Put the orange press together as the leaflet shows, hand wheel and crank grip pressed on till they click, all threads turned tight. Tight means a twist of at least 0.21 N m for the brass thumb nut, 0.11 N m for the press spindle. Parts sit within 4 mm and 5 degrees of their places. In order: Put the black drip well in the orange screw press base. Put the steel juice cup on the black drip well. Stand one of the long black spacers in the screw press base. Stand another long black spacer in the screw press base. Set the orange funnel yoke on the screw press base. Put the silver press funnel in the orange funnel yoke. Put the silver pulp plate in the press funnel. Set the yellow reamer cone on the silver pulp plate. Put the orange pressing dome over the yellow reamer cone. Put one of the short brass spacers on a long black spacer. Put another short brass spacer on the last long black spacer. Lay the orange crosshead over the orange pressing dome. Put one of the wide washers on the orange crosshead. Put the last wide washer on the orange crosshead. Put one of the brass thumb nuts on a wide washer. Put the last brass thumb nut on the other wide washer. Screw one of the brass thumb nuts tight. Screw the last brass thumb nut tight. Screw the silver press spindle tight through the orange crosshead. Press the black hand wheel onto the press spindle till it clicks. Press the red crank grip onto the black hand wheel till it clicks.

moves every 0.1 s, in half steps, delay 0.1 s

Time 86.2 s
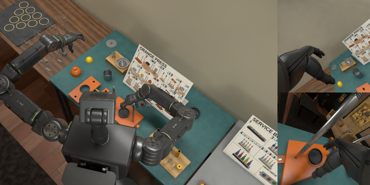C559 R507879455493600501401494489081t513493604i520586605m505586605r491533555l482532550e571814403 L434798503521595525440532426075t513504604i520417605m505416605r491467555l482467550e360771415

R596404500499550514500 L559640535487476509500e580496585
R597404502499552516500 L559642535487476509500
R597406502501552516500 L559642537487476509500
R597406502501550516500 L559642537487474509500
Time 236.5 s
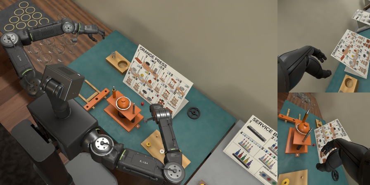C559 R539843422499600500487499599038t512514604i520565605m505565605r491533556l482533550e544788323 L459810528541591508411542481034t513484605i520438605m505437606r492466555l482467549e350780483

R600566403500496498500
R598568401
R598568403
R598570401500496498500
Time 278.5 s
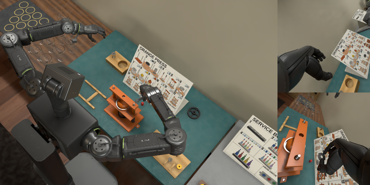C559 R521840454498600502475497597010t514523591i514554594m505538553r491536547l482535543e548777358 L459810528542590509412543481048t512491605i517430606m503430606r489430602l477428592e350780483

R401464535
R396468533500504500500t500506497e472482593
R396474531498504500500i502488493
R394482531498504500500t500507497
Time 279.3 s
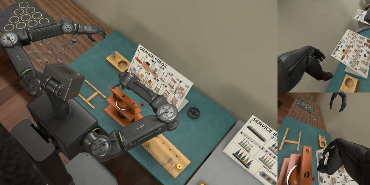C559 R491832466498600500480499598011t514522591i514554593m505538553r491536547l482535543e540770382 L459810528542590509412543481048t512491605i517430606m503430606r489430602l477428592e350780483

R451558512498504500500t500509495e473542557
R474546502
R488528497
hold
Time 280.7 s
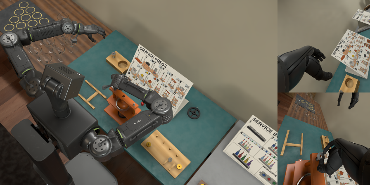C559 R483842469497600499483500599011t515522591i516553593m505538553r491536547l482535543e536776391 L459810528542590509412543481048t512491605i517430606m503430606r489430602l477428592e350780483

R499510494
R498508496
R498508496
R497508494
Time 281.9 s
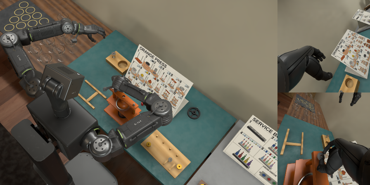C559 R483846469496600499483500599011t515522591i516553593m505538553r491536547l482535543e536780391 L459810528542590509412543481048t512491605i517430606m503430606r489430602l477428592e350780483

R497516494
hold
hold
R497502494500500500500
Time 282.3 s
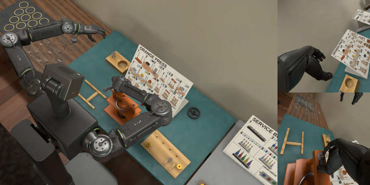C559 R483848469496600499483500599011t515522591i516553593m505538553r491536547l482535543e536781391 L459810528542590509412543481048t512491605i517430606m503430606r489430602l477428592e350780483

Rt501510495
hold
hold
hold
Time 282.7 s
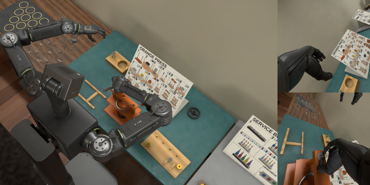C559 R483848469496600500483500599011t515522591i516553593m505538553r491536547l482535543e536781391 L459810528542590509412543481048t512491605i517430606m503430606r489430602l477428592e350780483

hold
R497500494t500508496i500489494
Rt500503498i500496498
R497500494t500499500i501500500
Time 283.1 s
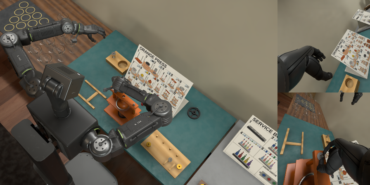C559 R483848469496600500483500599011t515522592i515553593m505538553r491536547l482535543e536781391 L459810528542590509412543481048t512491605i517430606m503430606r489430602l477428592e350780483

Ri501502500
Rt500497500i501503500
Rt500497500i500505500m500500501r500500501l500500501
Rt499492500i499509499m500499504r500499503l500500502
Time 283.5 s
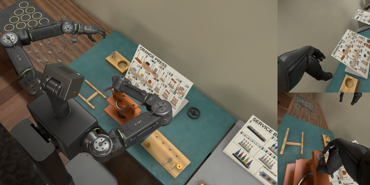C559 R483848470496600500483500599014t515520591i516555593m505538553r491536547l482535543e536781391 L459810528542590509412543481048t512491605i517430606m503430606r489430602l477428592e350780483

Rt499496499i498507499m500500505r501497504l500499502
Ri498504499m500500505r500499505l501498505
Rm500500505l500499503
Ri499500500m500499504r500500502
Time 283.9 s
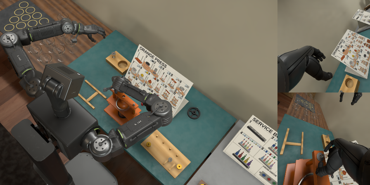C559 R483847469496600500483500599022t514515591i515563592m505537558r492534552l482533547e536781391 L459810528542590509412543481048t512491605i517430606m503430606r489430602l477428592e350780483

Rr500500502l500500501
Rm500500502
R497504490m500500501r500500502l501500501
Rl500500501
Rl500500501
Rr500500501l500500501
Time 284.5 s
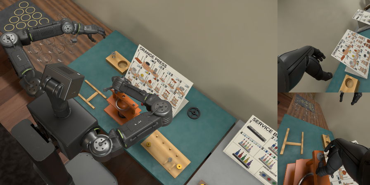C559 R483848469496600500483500599021t514516590i514563592m505537562r492534555l482533549e536781391 L459810528542590509412543481048t512491605i517430606m503430606r489430602l477428592e350780483

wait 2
R496484494
R497464492
R505444488498502500500
R518436478498506502500
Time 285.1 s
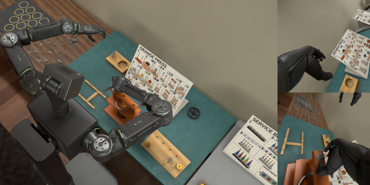C559 R483846469496600499483500599021t514516590i514563592m505536562r492534556l482533550e536780390 L459810528542590509412543481048t512491605i517430606m503430606r489430602l477428592e350780483

R547438458501514508500
R577448435501524512500e544482408
R601462415501530516500e552494379
R612478404502534518500e549508365
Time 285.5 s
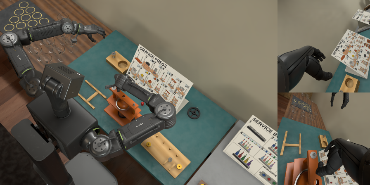C559 R488836465493600500489499599021t514516590i514563592m505536562r492534556l482533550e540775382 L459810528542590509412543481048t512491605i517430606m503430606r489430602l477428592e350780483

R616494398504536520500e542520354
R613510394504536520500e530526353
R611524392504534518500
R609534392504532518500
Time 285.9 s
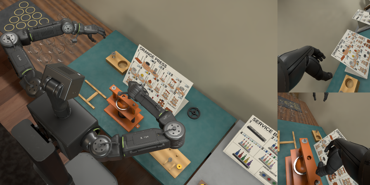C559 R506833451483599505508496600021t514516590i514563592m505536562r492534556l482533550e548776359 L459810528542590509412543481048t512491605i517430606m503430606r489430602l477428592e350780483

R605548391503528516500
R599560391503524514500
R591572392503520510500
R585580394503516506500e479530418
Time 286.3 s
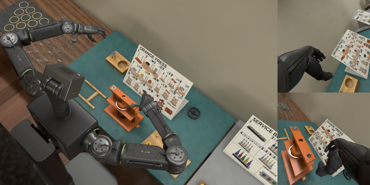C559 R522839436476596510523495597021t514516590i514563592m505536562r492534556l482533550e547782334 L459810528542590509412543481048t512491605i517430606m503430606r489430602l477428592e350780483

R579588395503514506500e478524434
R575590395503512506500e479518448
R573592395503514506500
R571590396504514506500
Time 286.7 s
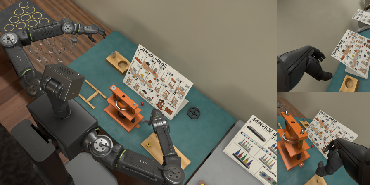C559 R535851421473595514531495595021t514516590i514563592m505536562r492534556l482533550e542786317 L459810527542590509412543481048t512491605i517430606m503430606r489430602l477428592e350780483

R573588395504516506500
R573588395504518506500
R577588395507520507500
R579586395507522507500
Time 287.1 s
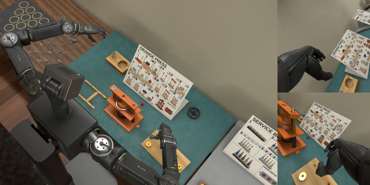C559 R547864405470594519538494592021t514516590i514563592m505536562r492534556l482533550e537788307 L459810527542590509412543481048t512491605i517430606m503430606r489430602l477428592e350780483

R576582399507524507500
R570578402507524507500
R559570413504520506500e503544516
R548560424504516506500e497552508
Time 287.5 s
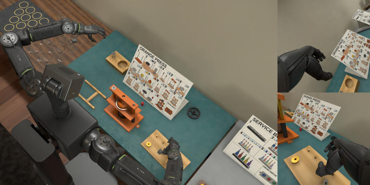C559 R558876391468591525549493587021t514516590i514563592m505536562r492534556l482533550e534791304 L459810527542590509412543481048t512491605i517430606m503430606r489430602l477428592e350780483

R536550433503514506500e495560506
R529544437504512506500e488568503
R523544442504512506500e484570501
R512550453506512503500
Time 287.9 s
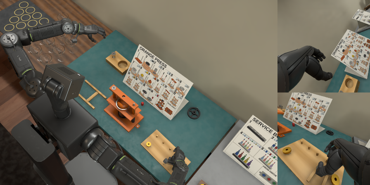C559 R566884382467590529555493583021t514516590i514563592m505536562r492534556l482533550e533796303 L459810527542590509412543481048t512491605i517430606m503430606r489430602l477428592e350780483

R503550466
R496538478
R493522485502504500500
hold
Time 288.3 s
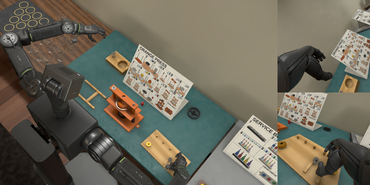C559 R569891377467589533559492580021t514516590i514563592m505536562r492534556l482533550e530803302 L459810527542590509412543481048t512491605i517430606m503430606r489430602l477428592e350780483

R491502491
hold
hold
hold
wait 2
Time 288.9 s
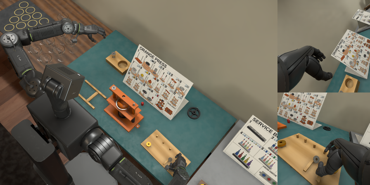C559 R568892377467589533560492580021t514516590i514563592m505536562r492534556l482533550e530804302 L459810527542590509412543481048t512491605i517430606m503430606r489430602l477428592e350780483

R493498493
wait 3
R486512499502500498500
R483526508
R479536512
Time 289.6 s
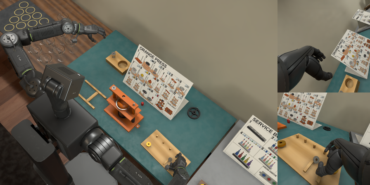C559 R568892378467589533560492580021t514516590i514563592m505536562r492534556l482533550e530804302 L459810527542590509412543481048t512491605i517430606m503430606r489430602l477428592e350780483

R479540512502500500500e494566529
R479538510 L497500494
R481534508502500500500
R484524503
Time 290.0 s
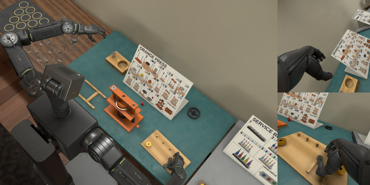C559 R566897381468588534560492580021t514516590i514563592m505536562r492534556l482533550e528811303 L459810527542590509412543481048t512491605i517430606m503430606r489430602l477428592e350780483

hold
hold
hold
hold
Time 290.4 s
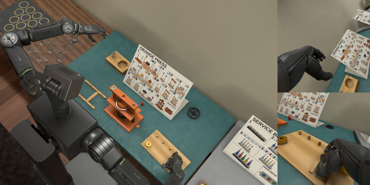C559 R565900382468588534560491580021t514516590i514563592m505536562r492534556l482533550e527814304 L459810527542590509412543481048t512491605i517430606m503430606r489430602l477428592e350780483

hold
hold
hold
R495502490t500501500
R495504486
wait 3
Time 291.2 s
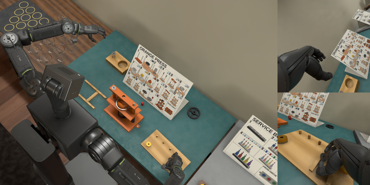C559 R565901381468588534559491580021t514516590i514563592m505536562r492534556l482533550e527814304 L459810527542590509412543481048t512491605i517430606m503430606r489430602l477428592e350780483

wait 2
Rt500505500i500495500
hold
Ri500495500
Ri500495500
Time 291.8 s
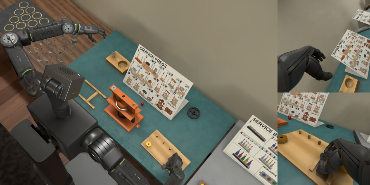C559 R565901381468588534560491580015t514520590i514558592m505536562r492534556l482533550e527814304 L459810527542590509412543481048t512491605i517430606m503430606r489430602l477428592e350780483

Rt500501500i500495500
Rt501502500i501495500
R495502492t500499500i500498499
Rt500502499i501496498m500500499r500500499
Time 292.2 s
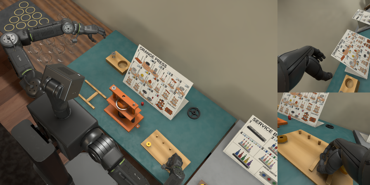C559 R565900381468588534560491580012t514521591i514555592m505536562r492534556l482533550e527814304 L459810527542590509412543481048t512491605i517430606m503430606r489430602l477428592e350780483

Rt500503499m500500497r500500497l501500498
Rt500505498i501495498
Rt500504499m500500497
Rm500500498r500500498l500500498
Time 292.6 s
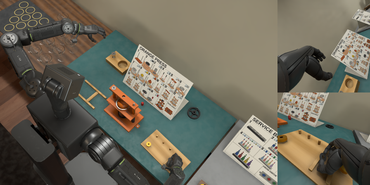C559 R565901381468588534560491580011t514522590i515555592m505536560r492534553l482533548e527814304 L459810527542590509412543481048t512491605i517430606m503430606r489430602l477428592e350780483

Rm500500498
hold
hold
R495494492r500501499e501518516
R497488490
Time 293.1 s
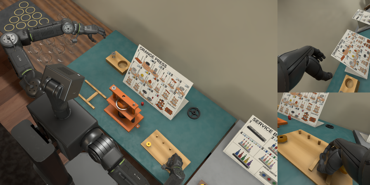C559 R565900381468588534560491580011t514522591i515554592m505536557r492534551l482533546e527814304 L459810527542590509412543481048t512491605i517430606m503430606r489430602l477428592e350780483

R497480490
R497478488t500504498
R495474490
R495474488e505504508
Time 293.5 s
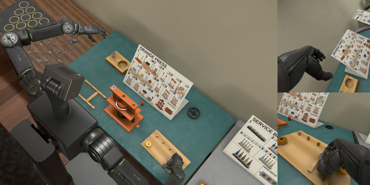C559 R566898381468589534560491580011t514522591i515554592m505536557r492535551l482533546e526813303 L459810527542590509412543481048t512491605i517430606m503430606r489430602l477428592e350780483

R495474490e505502508
R493476491e505504508
R493482491m500501499r500500499l500501499
Rm500501498
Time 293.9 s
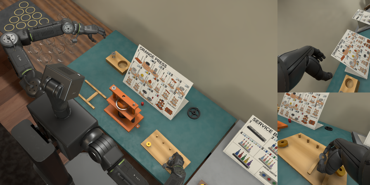C559 R566894380468589534560491580011t514522591i515554592m505536557r492535551l482533546e526811301 L459810527542590509412543481048t512491605i517430606m503430606r489430602l477428592e350780483

Rr500501498l500501499
R495498490m500500498l500500499
hold
hold
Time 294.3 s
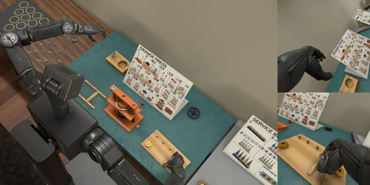C559 R566893380468589534560491580011t514522591i515554592m505537555r492535549l482534545e526810300 L459810527542590509412543481048t512491605i517430606m503430606r489430602l477428592e350780483

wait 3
Ri501496499
hold
Rt500503498i500496499
hold
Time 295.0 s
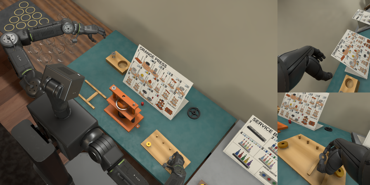C559 R566893380468588534560491580011t514522591i515554592m505537554r492536549l482534544e526810300 L459810527542590509412543481048t512491605i517430606m503430606r489430602l477428592e350780483

Rm500500501
hold
R491496493
R486482497500498498500
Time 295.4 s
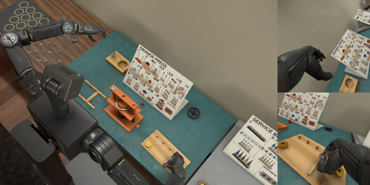C559 R566893380468588534560491580011t515523591i514555592m505537555r492536549l482534544e526810300 L459810527542590509412543481048t512491605i517430606m503430606r489430602l477428592e350780483

R476462506500496498500
R467438515498492498500
R462420523498490498500
R458410528496488496500i501495498
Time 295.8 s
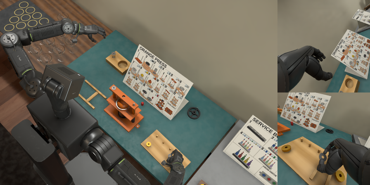C559 R563887383468589532557492581011t515523591i514555592m505537555r492536549l482534544e528805300 L459810527542590509412543481048t512491605i517430606m503430606r489430602l477428592e350780483

R457408532496486496500t499503498
R453410536497484494500
R449414540499480494500r500500501
R444420547499476492500m500500501l501500501
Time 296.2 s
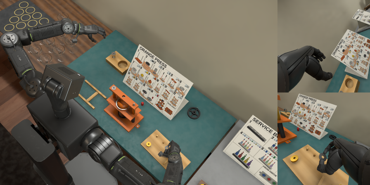C559 R557874390468591527551493586010t514523590i515555592m505537555r492536549l482534544e532792301 L459810527542590509412543481048t512491605i517430606m503430606r489430602l477428592e350780483

R441426555497472492500t500503498r500499501
R439436561495468490500
R437442566493466489500
R435448566493466487500
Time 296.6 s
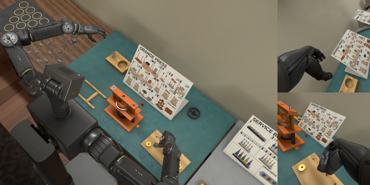C559 R548863399468592520538493592008t514524590i515553592m505537556r492535550l482534545e532789301 L459810527542590509412543481048t512491605i517430606m503430606r489430602l477428592e350780483

R434448568493464485500t501503500i501496499
R434448568493464485500t501504500i501496499
R445454559495468486500t500502502i500497502m500499506r500499506l500499505
R463468539t500502502i500497502
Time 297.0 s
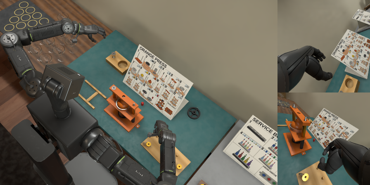C559 R538855410472595510519495598001t515528589i516547590m505537556r492535550l482534545e534797305 L459810527542590509412543481048t512491605i517430606m503430606r489430602l477428592e350780483

Rt500503501i500497501
Rt500504500i501496499
R496500496500500500500t499505500i500497500
Rt500504500i500498500
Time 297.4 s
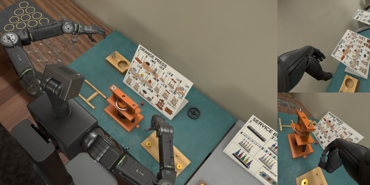C559 R535852414474596508512496599000t515531590i516544591m505536562r492534556l482533550e536802310 L459810527542590509412543481048t512491605i517430606m503430606r489430602l477428592e350780483

Rt500504500
Rt500501499i500498499
R496500496500500500500t500502498i500496498m500500499r500500498l500500499
Ri501496498m500500498r500500497l500500498
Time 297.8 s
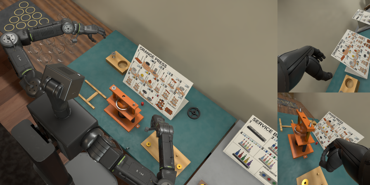C559 R535852414473596507512496599000t514533591i516543592m505536562r492534556l482533550e536802310 L459810527542590509412543481048t512491605i517430606m503430606r489430602l477428592e350780483

R496494496m500500497
R497480494r500500498l500500498
R499458494m500500498r500501498l500500498
R501432494
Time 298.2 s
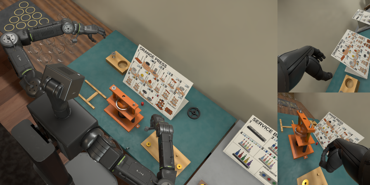C559 R534850414473596507512496599000t514533590i517542592m505536559r492534553l482533548e536802310 L459810527542590509412543481048t512491605i517430606m503430606r489430602l477428592e350780483

R501408494m500501499l500501499
R499390494
R499382494m500500499
R499382494
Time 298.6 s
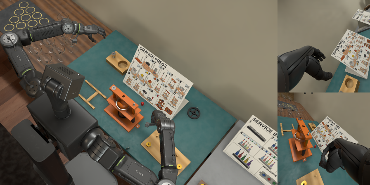C559 R535836414474596507512496599000t514533590i517542592m505537558r492535551l482534546e536798309 L459810527542590509412543481048t512491605i517430606m503430606r489430602l477428592e350780483

R499392494i500498498
R499412492
R499436492
R499462494
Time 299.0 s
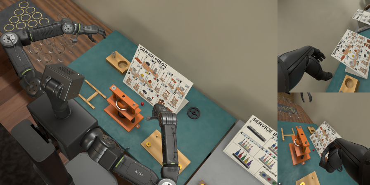C559 R535820414474596507512496599000t514533590i516542591m505537557r492535551l482534546e538795310 L459810527542590509412543481048t512491605i517430606m503430606r489430602l477428592e350780483

hold
Ri500498499
hold
Rt501502499
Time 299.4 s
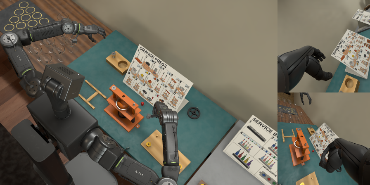C559 R535817414473596507512496599000t514533590i516542591m505537557r492535551l482534546e538795312 L459810527542590509412543481048t512491605i517430606m503430606r489430602l477428592e350780483

Ri501499499
hold
Rt500501499
R501502492
R501502490i500498499
Rt500502499
